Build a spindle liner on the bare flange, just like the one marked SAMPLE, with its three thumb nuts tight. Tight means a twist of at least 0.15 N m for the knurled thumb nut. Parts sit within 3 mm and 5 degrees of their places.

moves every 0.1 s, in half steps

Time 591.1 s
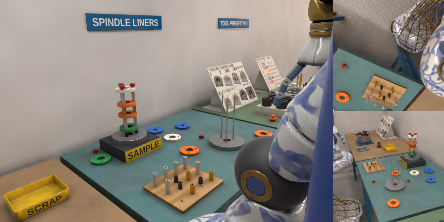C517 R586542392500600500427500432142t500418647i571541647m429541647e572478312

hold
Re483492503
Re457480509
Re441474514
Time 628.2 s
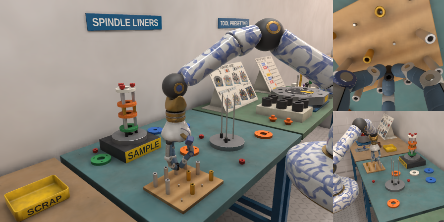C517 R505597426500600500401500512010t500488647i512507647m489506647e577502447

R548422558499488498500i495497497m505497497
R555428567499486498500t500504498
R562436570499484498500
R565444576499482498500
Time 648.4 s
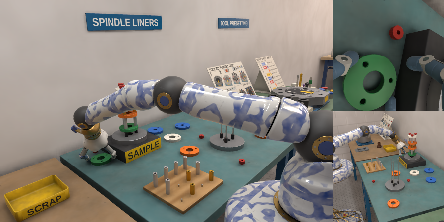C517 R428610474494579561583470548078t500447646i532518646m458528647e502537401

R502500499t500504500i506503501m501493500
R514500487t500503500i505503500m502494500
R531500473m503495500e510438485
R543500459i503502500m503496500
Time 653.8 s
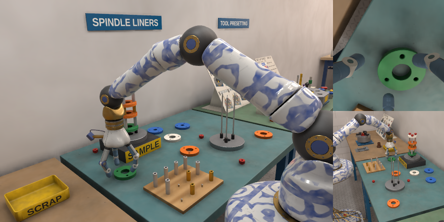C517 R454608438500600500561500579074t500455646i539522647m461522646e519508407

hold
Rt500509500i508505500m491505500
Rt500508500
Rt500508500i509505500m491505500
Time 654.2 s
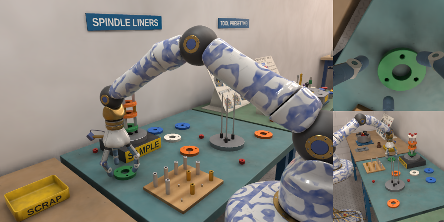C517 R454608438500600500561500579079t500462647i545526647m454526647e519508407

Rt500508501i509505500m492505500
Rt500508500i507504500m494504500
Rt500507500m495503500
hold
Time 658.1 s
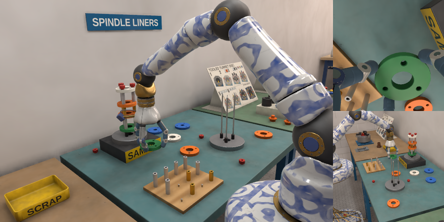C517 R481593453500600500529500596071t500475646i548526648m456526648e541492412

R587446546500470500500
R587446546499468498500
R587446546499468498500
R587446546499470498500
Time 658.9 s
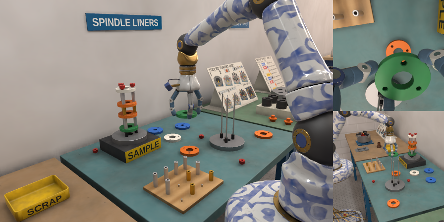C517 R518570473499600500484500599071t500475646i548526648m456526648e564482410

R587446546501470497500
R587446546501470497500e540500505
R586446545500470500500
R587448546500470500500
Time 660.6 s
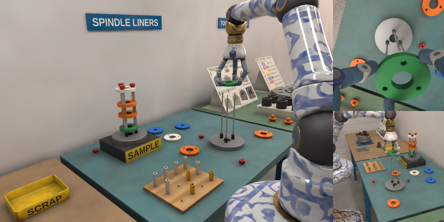C517 R564548497500600500434500575071t500475646i548526648m456526648e582487418

R500512500
R500524500
R499530498
R501530497
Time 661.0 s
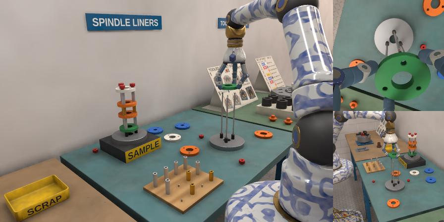C517 R564552497500600500434500575071t500475646i548526648m456526648e582487418

R502524499
R500520500
R500516500
R500514500
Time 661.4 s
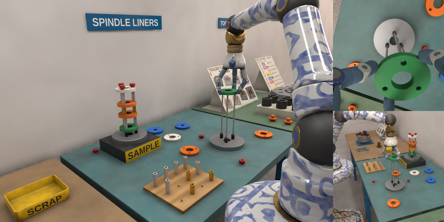C517 R564557497500600500434500575071t500475646i548526648m456526648e582487418

R500516500
R500520500
R500528500
R502532499503500501500
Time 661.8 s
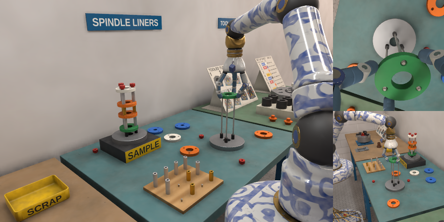C517 R564561497500600500434500575071t500475646i548526648m456526648e582487418

R502530499506500506500
R501524497511500510500
R502522496519500517500e530480468
R502524496527500522500
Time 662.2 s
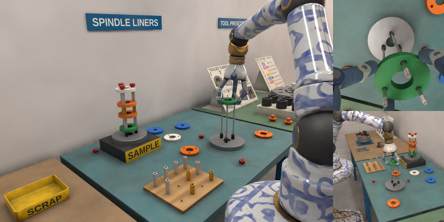C517 R564567497494600507434490575071t500475646i548525648m457526648e586485415

R502524496529500525500
R502526499526500524500
R502530499521500520500
R502534499515500514500t500501501m505499500
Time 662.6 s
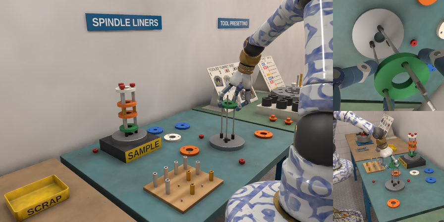C517 R564573496478594525438467571071t500475646i548525648m457526648e592481407

R500544500
R500552500t500502501
R500556500t500503499m504498499
R500556500
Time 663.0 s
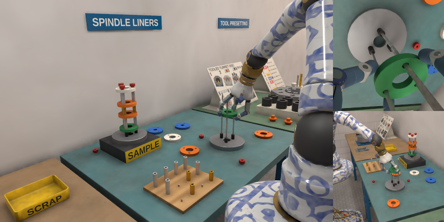C517 R564583497475593528439463570070t500476648i548526648m457526648e594484410

R499556498t500503498
R500556500
R500556500
R500554500
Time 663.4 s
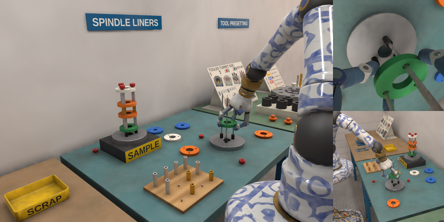C517 R564595497475593528439463570069t500477646i548526648m456525647e596488416

R500550500
R502544499
R500532500
R500520500
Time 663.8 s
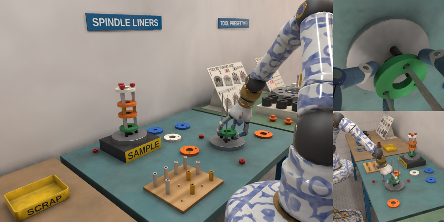C517 R564604497475593528439463570069t500477646i548526648m456525647e597492420

hold
hold
hold
Rt500497499i506503500m494504500
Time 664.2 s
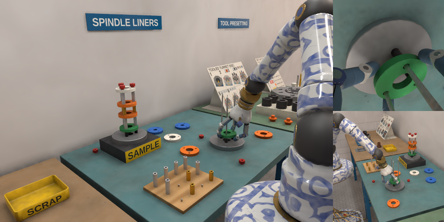C517 R564605497475593528439463569069t500477646i548526648m456525647e597493421

hold
Rt500497499i506504500m494504500
Rt500494500m494503499
Rt500493501i501501500m496502500
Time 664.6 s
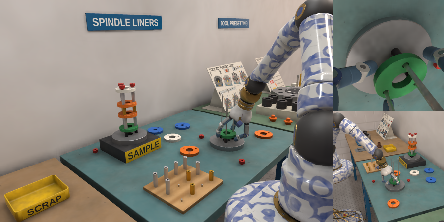C517 R564605497475593528439463570081t500473645i554529648m450529647e597493421

Ri499500500
Rt500496501i499500499
Ri500501499m499500500
Ri500501499
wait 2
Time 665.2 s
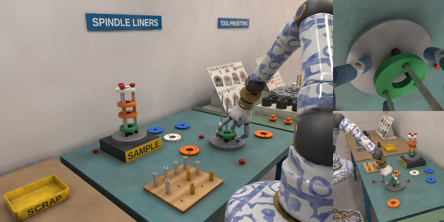C517 R564605497475593528439463570088t500467646i553530647m447530647e597493421

R509490488t500505500i496498499m503499499
R519480477t500511500i491495499m508496499
R525472471t500511500i490494500m509495499
R523468472t500505500i489494500m510494500
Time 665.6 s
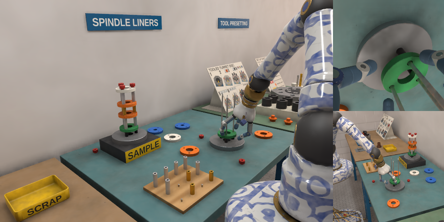C517 R567602493475593528439462569072t500476646i546526646m453527646e598489416

R516464479t500503500i489494500m511494500
R504462484t500502500i489494500m511494500
R485466474495504499500i490494500m510494500
R465470460491510496500i490494500m510494500
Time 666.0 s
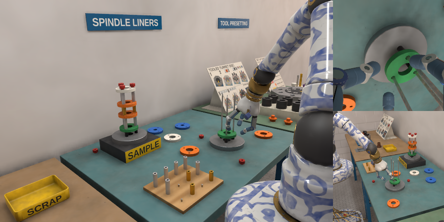C517 R569595488476593527439463571052t500479646i534519646m465520646e597484410

R450478446488514495500i490494500m510494500
R444486440486514496500i490494500m510494500
R439494436485514495500i490495500m510494500
R438496434485516495500t500502500i499500500m501499500
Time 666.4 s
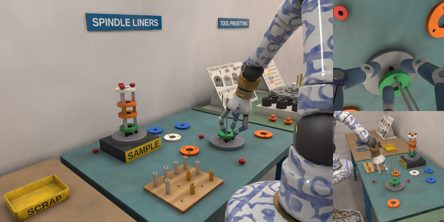C517 R557591476481596521446472579034t500479646i523513646m476514647e586478403

R438498434487516494500t500506498i495497498m505497498
R439500436487516494500t500499500i497498500m503498500
R439502436487516494500t500501499i496497499m505498499
R438502434487516494500t500505498i491495497m509495497
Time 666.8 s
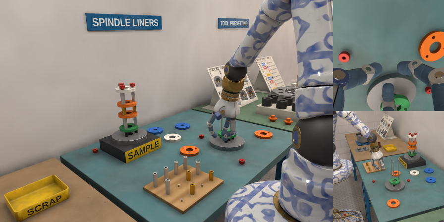C517 R545592462488598515455482587027t500481646i519511646m480511646e576475398

R438502434487514494500t500498501i499500501m502499501
R440504433487516494500t500501500i497499499m503498499
R439506436487516494500t500495502i504502502m497502502
R439508436487516494500m498501501
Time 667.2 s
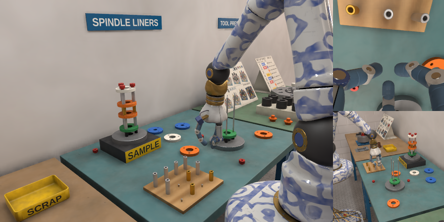C517 R532592447494600507465491593021t500482646i515509645m484509645e569474394

R444510440489514493500
R452512445490512492500i501501501e477506509
R465516460493510495500
R478522478495506499500
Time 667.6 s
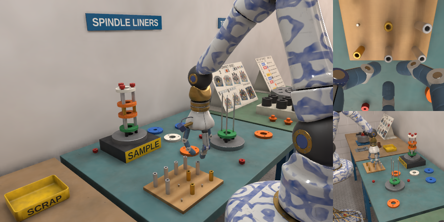C517 R522595436500600501474499596026t500479647i518511647m482510646e564475396

R489526490
R496526498
R500528500500500500500
R500526500
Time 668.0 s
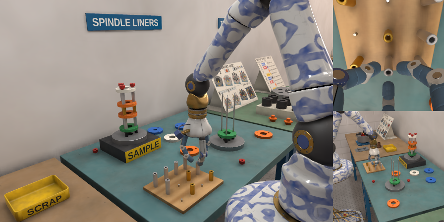C517 R521601435500600500475500597026t500479647i518511647m482510646e562477400

R502516499
hold
hold
hold
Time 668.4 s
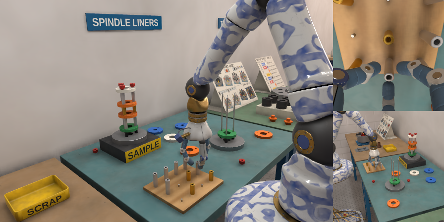C517 R521603435500600500474500597026t500479647i518511647m482510646e561478401

R498498501t500503500i497498500m502499500
Rt500505500i495497500m504498500
Rt500505500
Rt500505500i495497500m504498500
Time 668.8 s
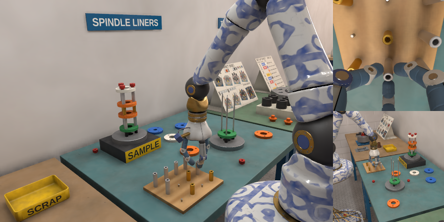C517 R521603435500600500474500597017t500484647i514508647m485509647e561478401

Rt500505500i495497500m504498500
Rt500505500i495497500m504498500
Rt500505500i495497500m504497500
Rt500502499i497498498m502499499
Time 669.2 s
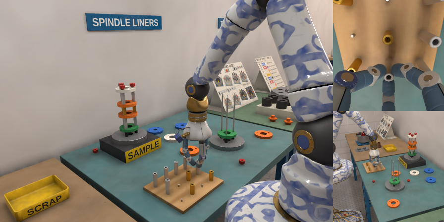C517 R521603435500600500474500597011t500488648i511507648m487507647e561478401

R500498500t500504497i493496495m506496496
R500492500
R500482500m506497497
R498474501i495497497m505498498
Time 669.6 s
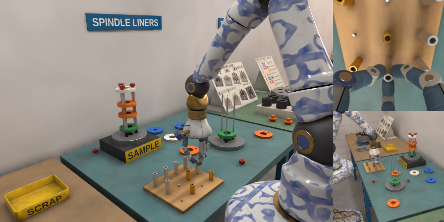C517 R521600435500600500474500597010t500487646i510506646m488507646e562477399

R499466503
R500448507
R499430514500502500500
R496414525
